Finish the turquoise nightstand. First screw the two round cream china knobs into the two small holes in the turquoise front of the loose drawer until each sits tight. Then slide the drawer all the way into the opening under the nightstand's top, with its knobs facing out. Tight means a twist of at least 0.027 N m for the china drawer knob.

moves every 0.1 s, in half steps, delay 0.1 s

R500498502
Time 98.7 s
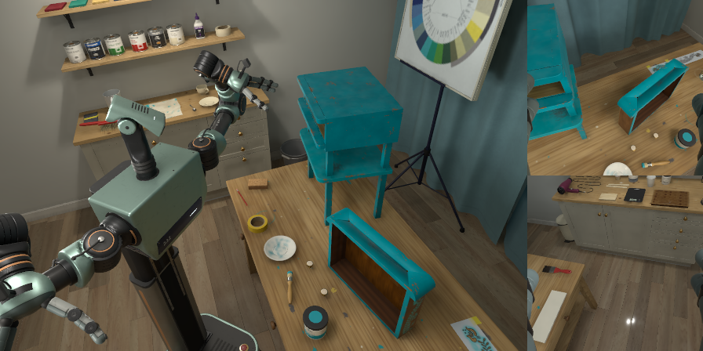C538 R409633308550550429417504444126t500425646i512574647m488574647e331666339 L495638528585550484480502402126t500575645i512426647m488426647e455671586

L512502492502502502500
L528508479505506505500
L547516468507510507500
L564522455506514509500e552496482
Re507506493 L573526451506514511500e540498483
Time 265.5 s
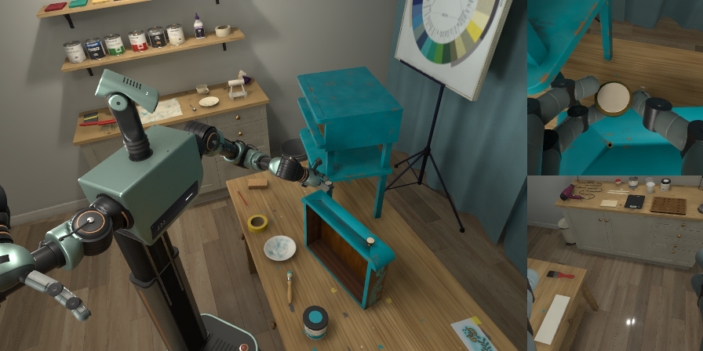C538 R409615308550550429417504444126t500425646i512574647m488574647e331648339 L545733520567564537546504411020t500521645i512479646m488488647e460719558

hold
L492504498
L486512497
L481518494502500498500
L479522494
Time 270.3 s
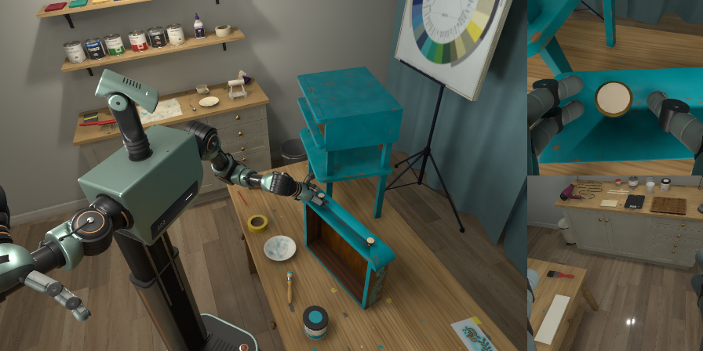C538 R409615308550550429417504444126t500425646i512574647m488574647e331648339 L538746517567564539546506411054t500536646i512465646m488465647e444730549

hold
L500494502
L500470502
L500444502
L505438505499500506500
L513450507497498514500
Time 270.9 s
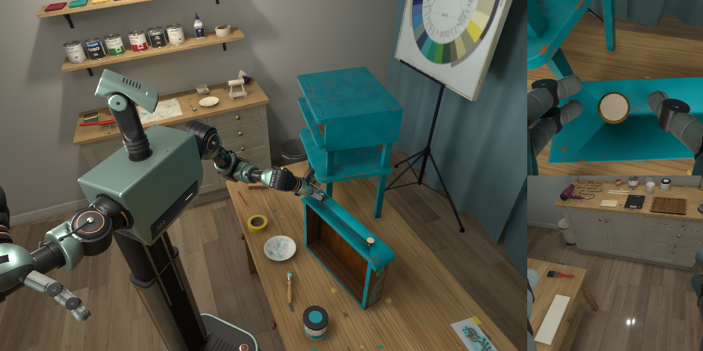C538 R409615308550550429417504444126t500425646i512574647m488574647e331648339 L538739517567564538545506411054t500536646i512465646m488464647e448728551

L522472504494498523500
L528490501488498530500
L526498503484498532500
L522498502482498531500
L511498504480498531500
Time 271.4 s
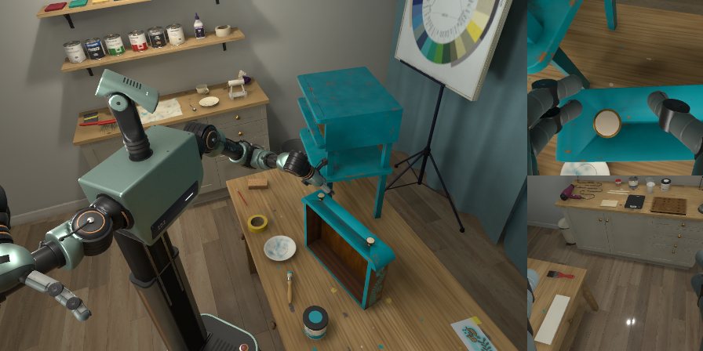C538 R409615308550550429417504444126t500425646i512574647m488574647e331648339 L544734518550581533545508411054t500536646i512465646m488464647e466718555

L503496505480498531500
L497496506480496529500
L491496504478494528500
L485496503478494528500
L483498503480494529500
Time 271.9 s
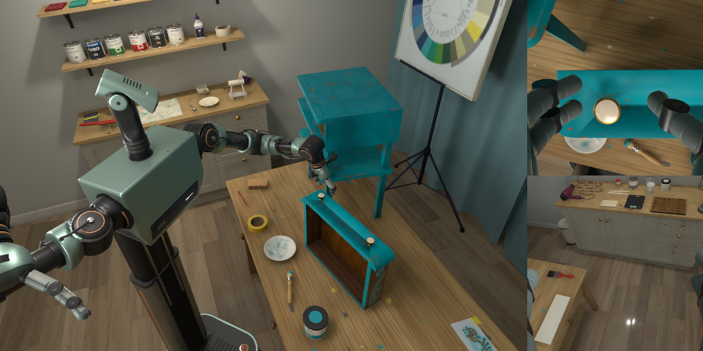C538 R409615308550550429417504444126t500425646i512574647m488574647e331648339 L544734518525595518547504412054t500536646i512465646m488464647e476706560

L481504503480494529500
L481510503479492526500
L484516501482492521500
L488518500487494516500
L494510499493498507500
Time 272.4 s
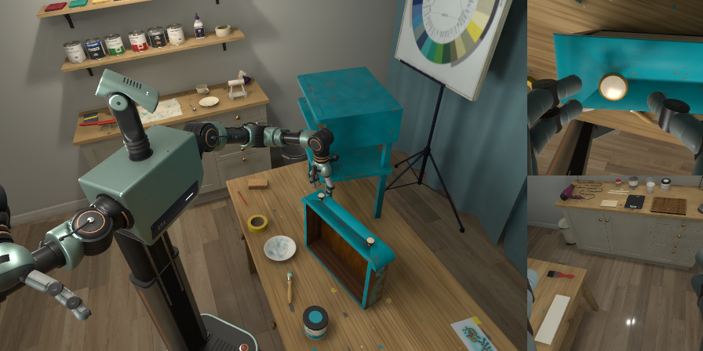C538 R409615308550550429417504444126t500425646i512574647m488574647e331648339 L539737518502600502552501414054t500536646i512465646m488464647e478699564

hold
L498498502500500500500
hold
L498500502t500496500i500504500m500504500
L498508502t500495500i500505500m500505500
L497518504t500495500i500505500m500505500
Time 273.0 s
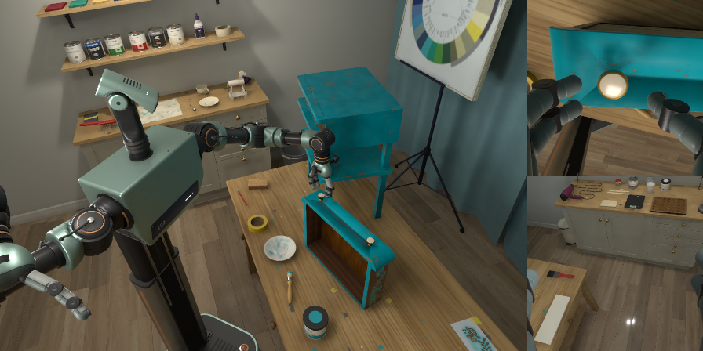C538 R409615308550550429417504444126t500425646i512574647m488574647e331648339 L539738518500600500552500415053t500535646i512465646m488465647e477699564

L497526504t500496500i500505500m500505500
L498530502t500496499i500502499m500503499
L498524502t500498500i500502500m500503500
L498518502t500497500i500502500m500502500
Lt500500501i500501500m500501500
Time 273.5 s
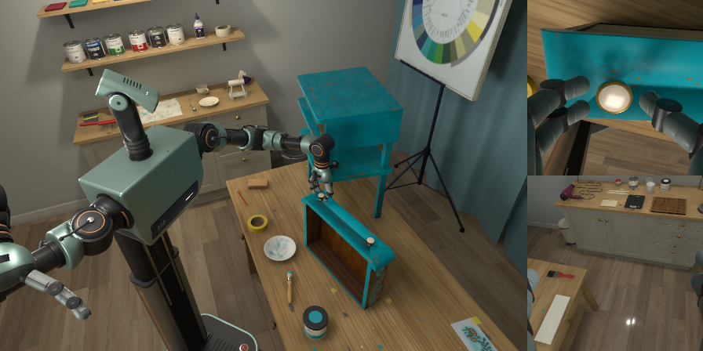C538 R409615308550550429417504444126t500425646i512574647m488574647e331648339 L539745518500600500552500415040t500529645i512471646m488471646e476702564

Lt500501500
L498498502t500501500
hold
Lt500495500i500503500m500504500
L498498502500502500500i500504500
L498498502500504500500t500495500m500504500
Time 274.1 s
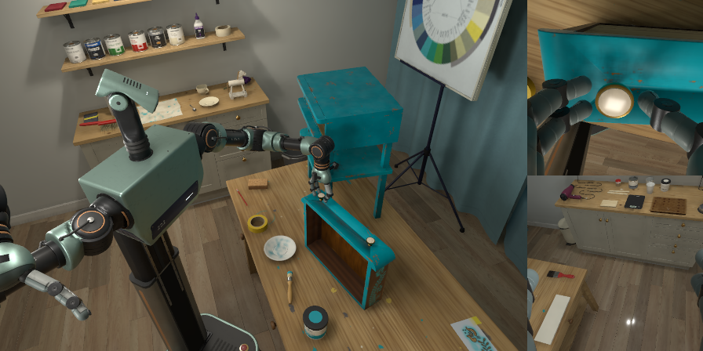C538 R409615308550550429417504444126t500425646i512574647m488574647e331648339 L539746518500600500552500415036t500527646i512474646m488474646e475702563

L498498502500506500500t500495500i500504501m500504501
L498498502500516500500t500496500i500504501m500504501
L498498502500550500500t500499500i500504500m500504500
L498498502500588500500t500497499i500501499m500502499
L498498502498606500500t500494498i500502499m500503499
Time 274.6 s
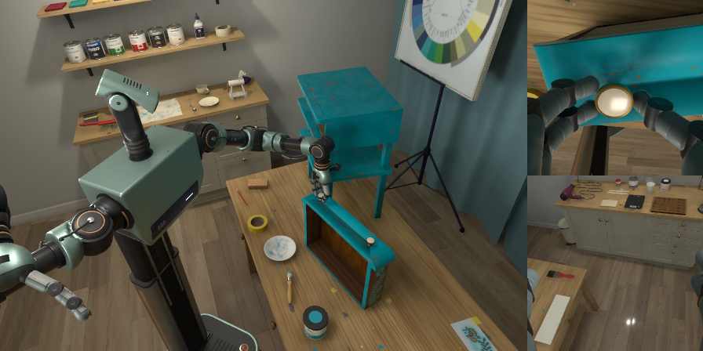C538 R409615308550550429417504444126t500425646i512574647m488574647e331648339 L539746518499600500527500404026t500523646i512479647m488480647e475703563

L498498502498610500500t500491497i500504498m500504498
L497498504500612498500t500490497i500506498m500506498
L498498502500612498500i500506498
L498498502500612500500t500489496i500507498m500507498
L500498502498610500500
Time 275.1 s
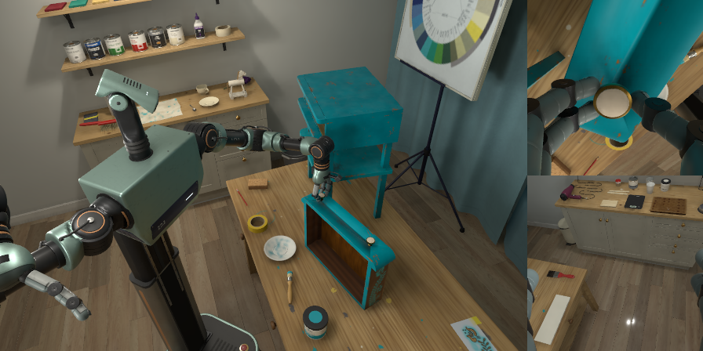C538 R409615308550550429417504444126t500425646i512574647m488574647e331648339 L539746518500600500433500426023t500520645i512480646m488481646e475702563

L500496502498612500500t500490497
L500496502500612500500
L498498500500612498500
L498498500498610498500
L498496500498610500500
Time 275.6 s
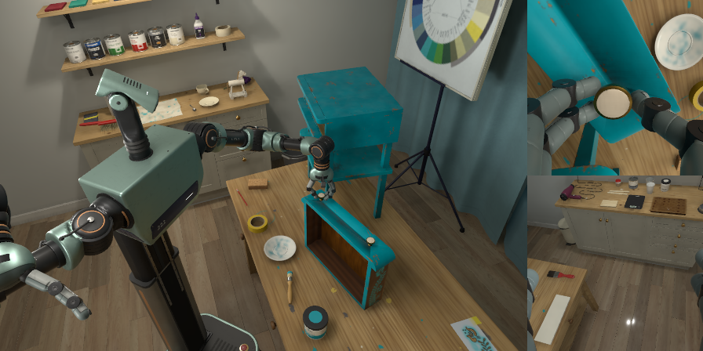C538 R409615308550550429417504444126t500425646i512574647m488574647e331648339 L539746518500600500402500518022t500520645i512480646m488481646e475703563

L498496500500612500500t500492497i500505499m500505498
L498498498500614500500i500504499
L498496498500614500500
L498496498498612500500m500504499
L496498497498612498500m500505499
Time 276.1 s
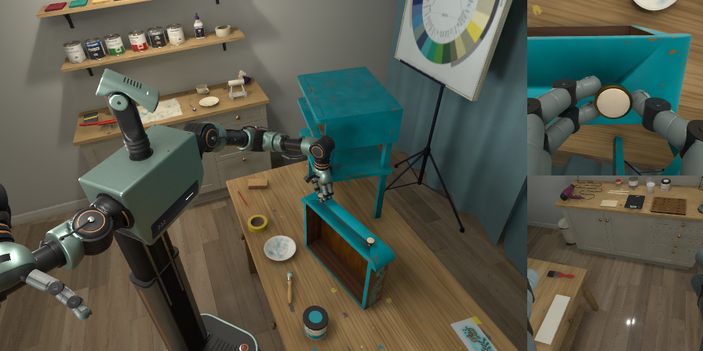C538 R409615308550550429417504444126t500425646i512574647m488574647e331648339 L539746519499600500464500593023t500521645i512480646m488481646e475703563

L496498497498610498500t500491497i500505499
L496496497500612500500
L496496499500614500500
L496498499500612500500
L496498499498612500500
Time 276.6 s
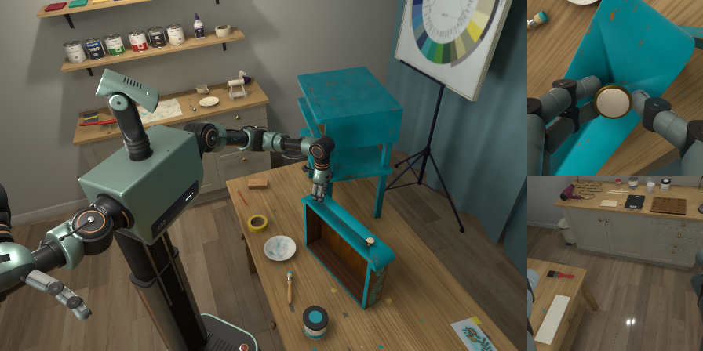C538 R409615308550550429417504444126t500425646i512574647m488574647e331648339 L539746518500600500560500580023t500520645i512480646m488481646e475703563

L496496499498612500500t500492498i500504499
L496496501500612498500m500504499
L496498501500612498500t500493498
L496498501500614500500i500503499
L496498501500606500500t500494498m500503499
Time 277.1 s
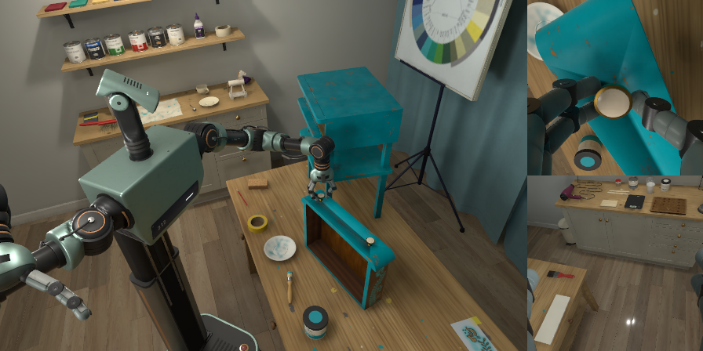C538 R409615308550550429417504444126t500425646i512574647m488574647e331648339 L539746518500600500600500491023t500521646i512480646m488481646e475702563

L496498501500566500500
L495498503500526500500t500495498i500502499
hold
L495498503500500500500t500494498m500502499
Lt500492498i500503499m500503499
Lt500493498
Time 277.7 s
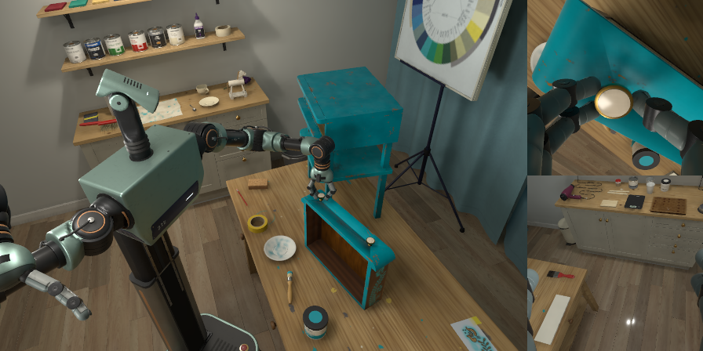C538 R409615308550550429417504444126t500425646i512574647m488574647e331648339 L539746518500600500588500453023t500521646i512480646m488481646e475703563

L496496501500496500500t500498500i500501500m500501500
L495496503500492500500t500501500i500499500m500499500
L495498503500486500500t500502500i500498500m500498500
L496498501500476500500t500503500i500496500m500496500
L498498502500442500500t500503499m500496500
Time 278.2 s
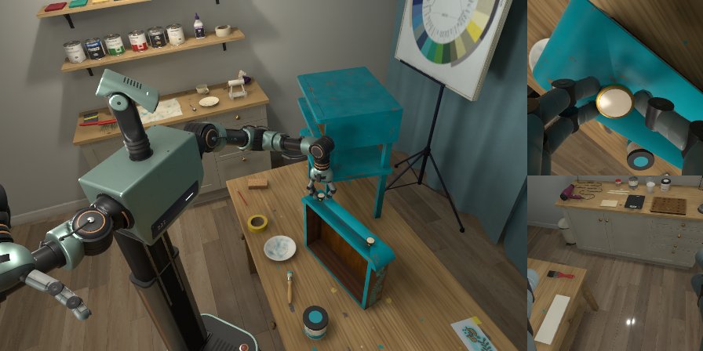C538 R409615308550550429417504444126t500425646i512574647m488574647e331648339 L539746518500600500591500459027t500524646i512479646m488480646e475702564

L498498502500408500500
L500498502500390500500m500498500
L500498502500390500500t500501500i500499500m500498500
L498500502500388502500
L498500502500388502500i500499500
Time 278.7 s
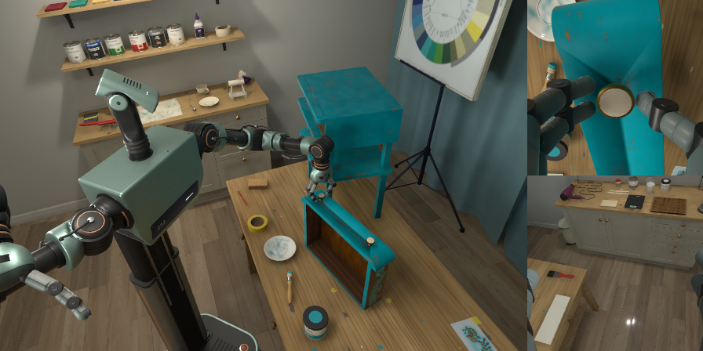C538 R409615308550550429417504444126t500425646i512574647m488574647e331648339 L539746518500600500591500542033t500526645i512476646m488476646e475702564

L498498502500388500500
L498498502502388500500
L498498502500390500500
L498498500500390500500
L498498502500388502500
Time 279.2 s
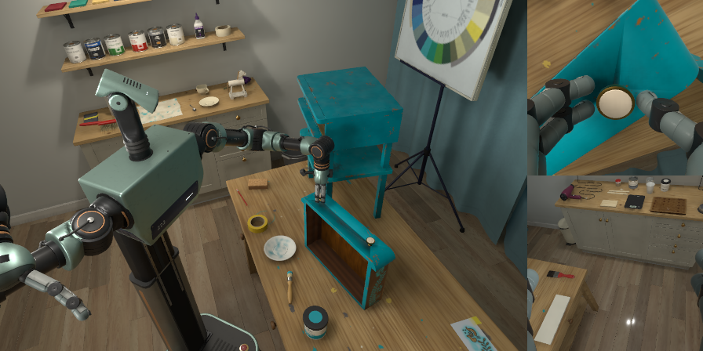C538 R409615308550550429417504444126t500425646i512574647m488574647e331648339 L539746518500600500512500599034t500527645i512475646m488475646e475702564

L498498502500386502500
L498498502500388500500
L498498500500388500500
L498498502500390500500
L498498502500388500500
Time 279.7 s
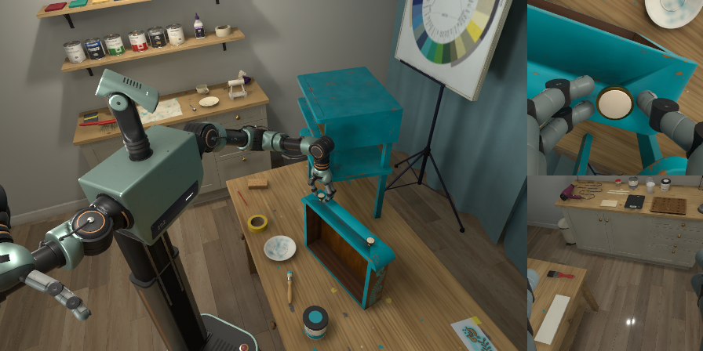C538 R409615308550550429417504444126t500425646i512574647m488574647e331648339 L539746518500600499421500562034t500527645i512475646m488475646e475702564

L498498502500388500500
L498498502500388502500
L498498502500386502500
L498498502500388500500
L498498502502388500500
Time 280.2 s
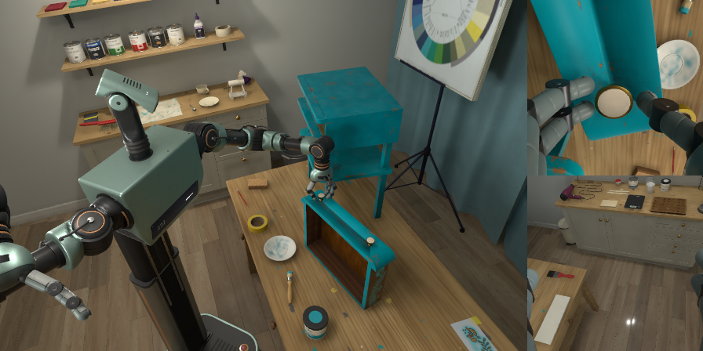C538 R409615308550550429417504444126t500425646i512574647m488574647e331648339 L539746518499600499406499465034t500527645i512475646m488475646e475702564

L498498502502388500500
L498500500500386500500
L498500500500386500500
L498498502500388500500
L500498502500386500500
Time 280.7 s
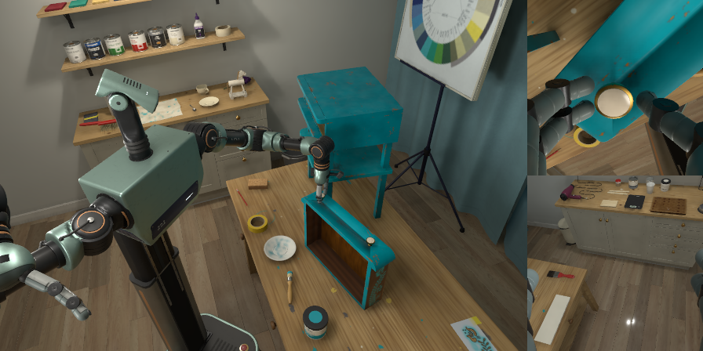C538 R409615308550550429417504444126t500425646i512574647m488574647e331648339 L539746518499600500481500402034t500527645i512475646m488475646e475703563

L498498502500390500500
L498498502500396500500
L498498502500432500500
hold
hold
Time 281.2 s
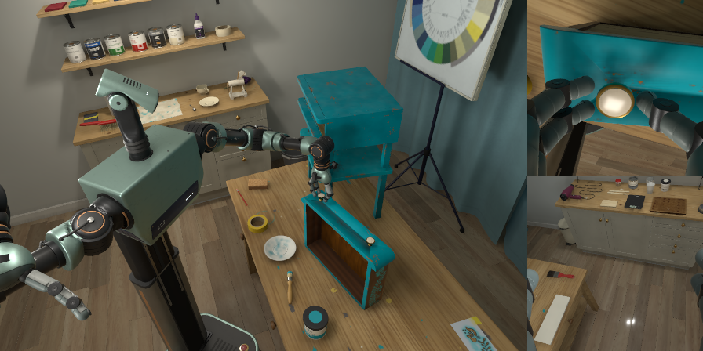C538 R409615308550550429417504444126t500425646i512574647m488574647e331648339 L539746518500600500558500418034t500527645i512475646m488475646e475702564

L498498502500500500500
hold
Lt500496500i500503500m500504500
L498498502500504500500t500495500i500504500m500505500
L498498502500516500500
L498498502500552500500t500499500i500501500m500501500
L498498502500590500500t500497499i500501500m500501500
